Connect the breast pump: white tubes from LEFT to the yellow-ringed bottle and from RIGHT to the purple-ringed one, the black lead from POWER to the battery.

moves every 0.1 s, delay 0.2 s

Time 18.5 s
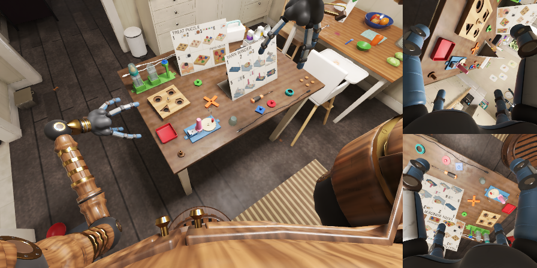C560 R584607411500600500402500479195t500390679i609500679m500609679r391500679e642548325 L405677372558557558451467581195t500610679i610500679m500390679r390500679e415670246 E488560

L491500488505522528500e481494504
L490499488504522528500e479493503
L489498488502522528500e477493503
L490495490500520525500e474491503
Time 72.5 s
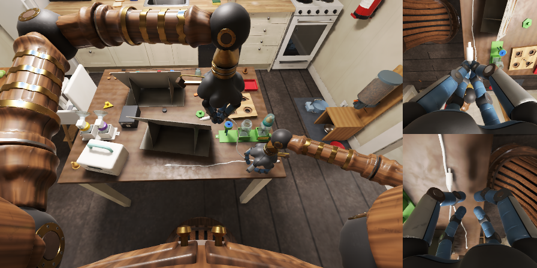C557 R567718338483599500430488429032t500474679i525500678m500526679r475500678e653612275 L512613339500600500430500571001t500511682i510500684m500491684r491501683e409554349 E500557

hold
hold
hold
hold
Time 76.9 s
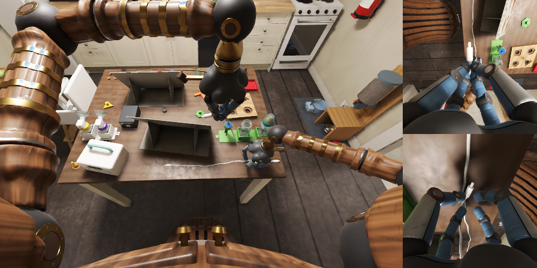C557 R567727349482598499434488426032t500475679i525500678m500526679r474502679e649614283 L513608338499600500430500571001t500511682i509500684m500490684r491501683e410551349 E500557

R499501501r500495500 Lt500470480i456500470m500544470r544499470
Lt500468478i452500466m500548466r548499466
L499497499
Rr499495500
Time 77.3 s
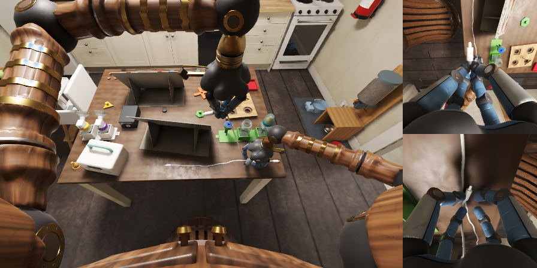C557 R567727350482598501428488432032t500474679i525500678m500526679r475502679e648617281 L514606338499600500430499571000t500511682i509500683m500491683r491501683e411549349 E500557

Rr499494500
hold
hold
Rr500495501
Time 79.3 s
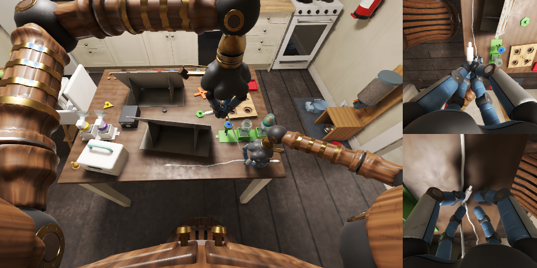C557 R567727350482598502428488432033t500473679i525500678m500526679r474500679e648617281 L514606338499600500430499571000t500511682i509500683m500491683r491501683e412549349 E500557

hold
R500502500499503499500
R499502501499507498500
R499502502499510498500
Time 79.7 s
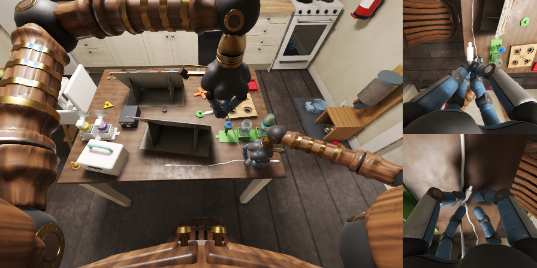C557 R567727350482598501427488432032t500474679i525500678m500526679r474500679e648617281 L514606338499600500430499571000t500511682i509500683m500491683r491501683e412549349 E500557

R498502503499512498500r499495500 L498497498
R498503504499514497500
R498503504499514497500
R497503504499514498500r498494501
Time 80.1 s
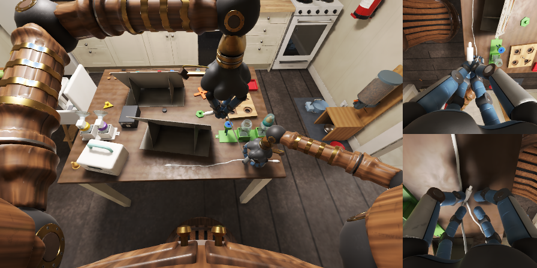C557 R566727351484599503417488445032t500474679i525500678m500526679r475501678e647619280 L514606338499600500430499571000t500511682i509500683m500491683r491501683e412549349 E500557

R498504504499514498500
R498504504499514498500r497494502
R498503504499513498500r496493502
R499503503499511498500r495493503
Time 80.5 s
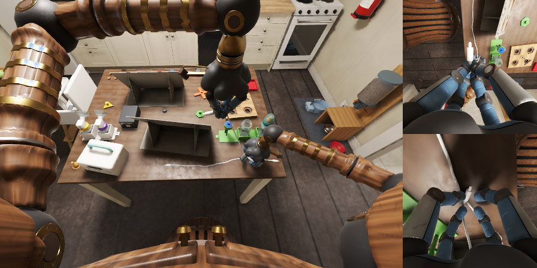C557 R565727354486599506408489463032t500474679i525500678m500526679r477501677e644624279 L514606338499600500430499571000t500511682i509500683m500491683r491501683e412549349 E500557

R499504502499508498500r493493503
Rr493493504
R501503499499502498500r492492504
Rr491492504
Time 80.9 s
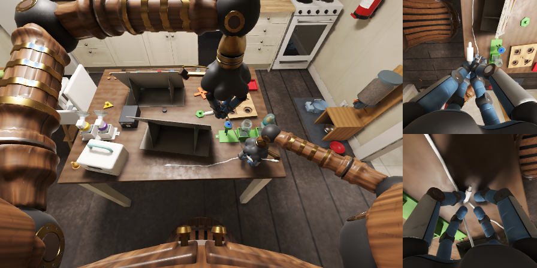C557 R564727355488599507403490476032t500474679i525500678m500526679r478501677e642628278 L514606338499600500430499571000t500511682i509500683m500491683r491501683e412549350 E500557

R501504499r491492504
Rr490492504
R501504500499503499500 L498494498
R500504502499506499500r489491504 L498493498
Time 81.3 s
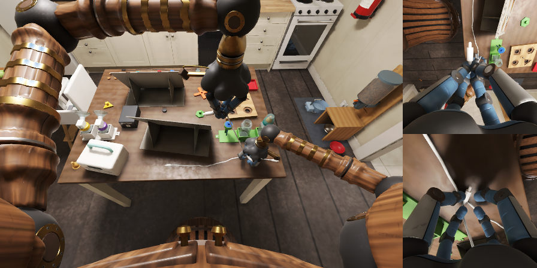C557 R564727355489599507403491477032t500474679i525500678m500526679r477501678e642628278 L514606338499600500430499571000t500511682i509500683m500491683r491501683e412549350 E500557

R500504504499508500500 L499491497e499494499
R500504505499510500500r489490504 L499489496e499487498
R500504506500512500500r489490505 L499487496e498482497
R500505506500512499500r488488505 L499486496e498481496
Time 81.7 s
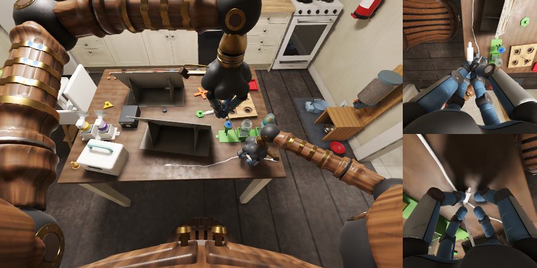C557 R564727357488599509402490485032t500474679i525500678m500526679r476502677e641629277 L514605338499600500430499571000t500511682i509500683m500491683r491501683e412548349 E500557

R501507505499512499500r487487506 L499486496e498487497
R501507505499512500500r485485506 L499486496e499492498
R502507505499510499500r483484507 L499487497
R502508504498508499500r481482508 L498488497
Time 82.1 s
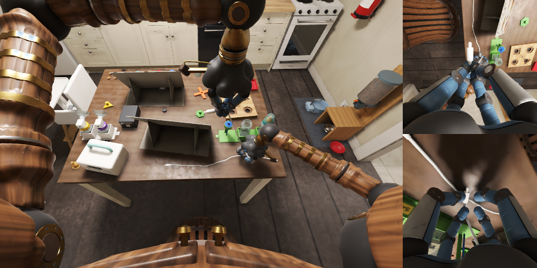C557 R563726360488598513401488502032t500474679i525500678m500526679r480505676e639633274 L515602337499600500430499571000t500510682i509500683m499491683r491501683e412541349 E500557

Rr479481508
Rr477481509
Rr475480509
Rr474480510 L498490497
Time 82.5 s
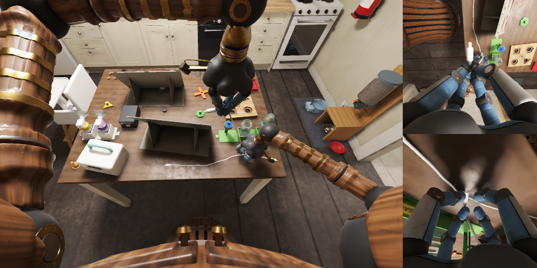C557 R562725361488598515401486509032t500474679i525500678m500526679r481505675e637636273 L515601337499600500430499571000t500510682i509500683m499491683r491501683e413540348 E500557

Rm500499501r473479510
Rm500499500r472478509
Rr471477509
Rr471476509
Rr471475508
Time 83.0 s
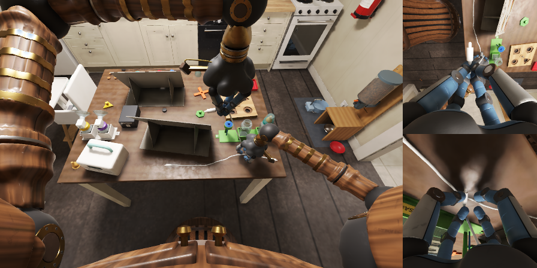C557 R562725361488598515401486509032t500474679i525500678m500526679r479504677e637636273 L515601337499600500430499571000t500510682i509500683m499491683r491501683e413540348 E500557

Rm500501500r471475507
Rr471475507
Rr471475506
hold
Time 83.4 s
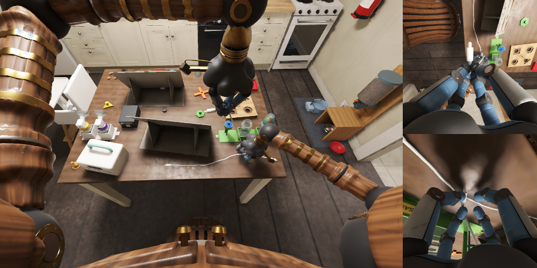C557 R562725361488598515401486509031t500474679i525500678m500525679r476502679e638635272 L515602337499600500430499571000t500510682i509500683m499491683r491501683e413540348 E500557

hold
Rr473476506
hold
Rr475476505 L497489497
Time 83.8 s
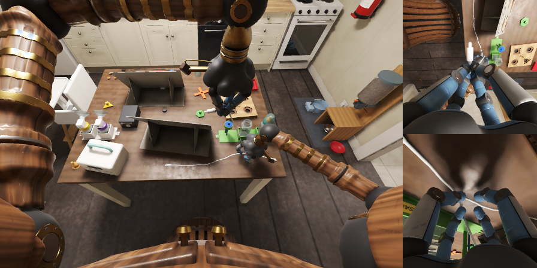C557 R562725361488598516401486509032t500474679i525500678m500526679r473500679e638635272 L515602337498600500429499571000t500510682i509500683m499491683r490502683e413540348 E500557

L498492498
L499497498
Rr477477505 L502504499
L504510501
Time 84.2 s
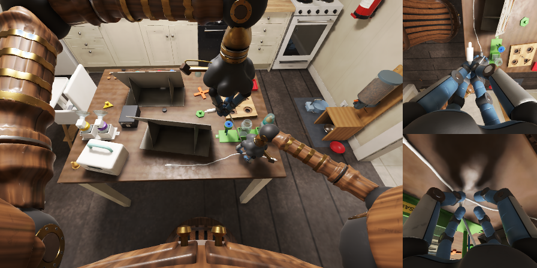C557 R562725361488598516401486509032t500474679i525500678m500526679r472499680e638635272 L515602337498600500430499571000t500510682i509500683m499491683r491502683e413540349 E500557

R504506499r483481503 L503512501
R504501497r487487502 L503512501
R505494495498500499500r493493501 L502509500
R507489492498498499500r497499501 L500504499
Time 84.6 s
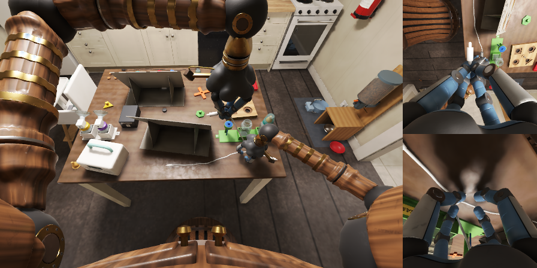C557 R564726361489598514401488510032t500474679i525500678m500526679r462484682e637636273 L517608338499600500430499571000t500511682i509500683m500491683r491501683e415543350 E500557

R507486488498493498500r502504501
R506486485499489497500r514514497
R505487484499487497500r516515496
R505489484498486496500r513512495
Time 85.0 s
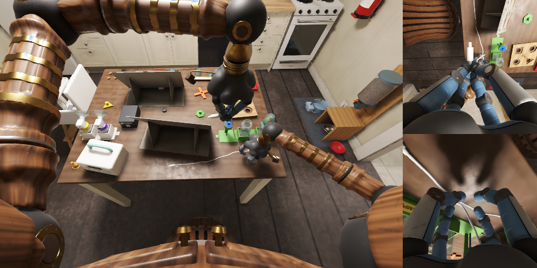C557 R567722358491599512401490505032t500474679i525500678m500526679r457479684e641632272 L518610338499600500430500571000t500511682i509501683m500491683r491501683e415544349 E500557

R505490483498485496500r507509497 L499500499
R505489483498484496500r503506499
R506489483498485496500
R505490483498485496500
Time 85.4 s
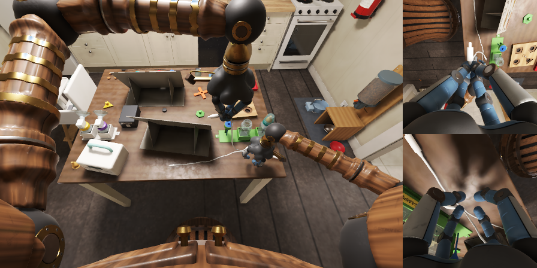C557 R569717351494599509401496484032t500474679i525500678m500526679r473496679e646624274 L518610339500600500430500571000t500511682i509501683m500491683r491501683e415544350 E500557

R505490483497485497500
R505489483497485497500
R505489484497484497500
R505490483497485497500
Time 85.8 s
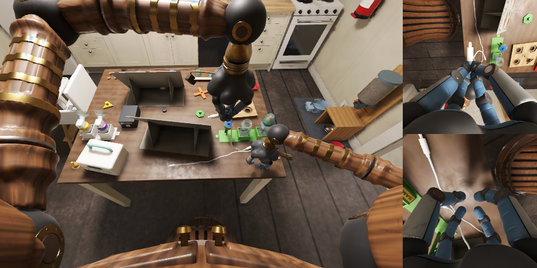C557 R573713343498600505408500461032t500474679i525500678m500526679r474500679e651615276 L518610338500600500430500571000t500511682i509501683m500491683r491501683e415544350 E500557

R505490483497486498500
R505490485498486498500
R504492488498489498500
R501495491498493499500
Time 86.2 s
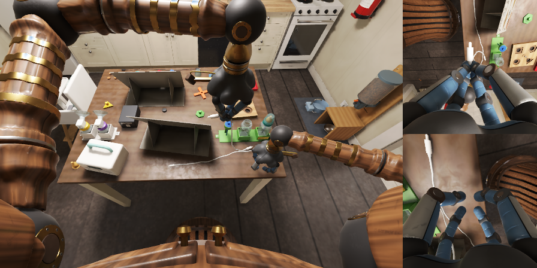C557 R575709336502600501419502441032t500474679i525500678m500526679r474500679e655606278 L518610339500600500430500571000t500511682i509501683m500491683r491501683e415544350 E500557

hold
R499499499
hold
hold
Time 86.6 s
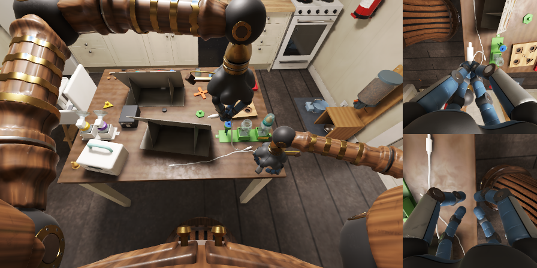C557 R577707333503600500427502432032t500474679i525500678m500526679r474500679e656602279 L518610339500600500430500571000t500511682i509501683m500491683r491501683e415544350 E500557

hold
hold
R501499499 L500495499
R502499500 L503490499
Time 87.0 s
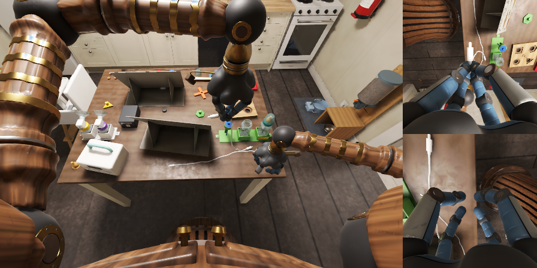C557 R577707333503600499427502432032t500474679i525500678m500526679r474500679e656602279 L518610339500600500430500571000t500511682i509501683m500491683r491501683e415544350 E500557

R505499502500499500500 L508482500
R508499503 L511476500
R510498503 L514471501e516489501
R511498503500500501500 L516467501t500473483i460499474m500539475r540499474e519489501
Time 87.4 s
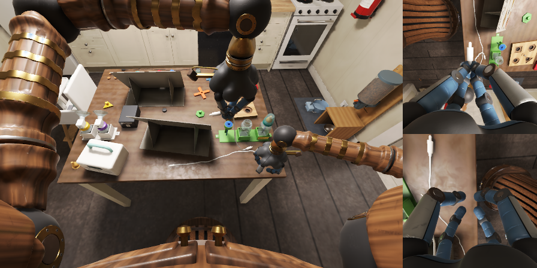C557 R578707334503600499427502431032t500474679i525500678m500526679r474500679e657601278 L520606339500600500430500571000t500511682i509501683m500491683r491501683e417542350 E500557

R511499504 L517465501t500479487i469499482m500530482r531499482e520484499
R511499505501499501500 L516464501t500481489i473500485m500527485r527499485e520483498
R510498505 L516464502e520482497
R510498504 L517466502t500480489i471500484m500529484r529499484e521484497
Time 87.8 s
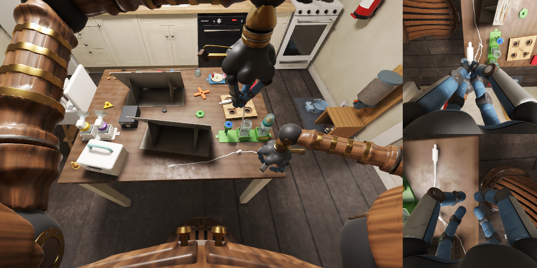C557 R583707336502600499427501431032t500474679i525500678m500526679r474500679e658599276 L527593340500600500430500571000t500511682i509500683m500491683r491501683e425536349 E500557

R509499503500500501500 L519470502t500481489i472500485m500527485r527499485
R507499503 L520476502t500478487i468500482m500531482r531499482
R504498501 L523483502t500476485i464499478m500535479r535498478
R501498500 L524489502t500477486i466499480m500533481r534498480
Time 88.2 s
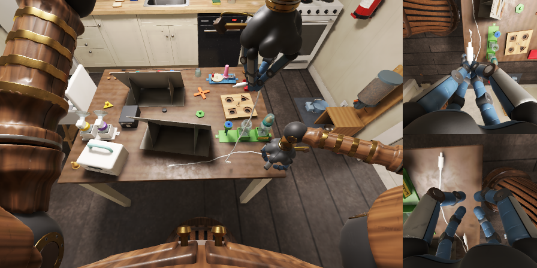C557 R588706338501600500428500430032t500474679i525500678m500526679r474500679e660597274 L536578342499600500430500571001t500511682i510501683m500491683r491502683e434528348 E500557

R500499500 L525494502t500481489i473499485m500526486r527498485
L525497503
L520499502501501499500t500479488i470499483m500529484r530498483
L512502501t500477486i466499480m500533480r533499480
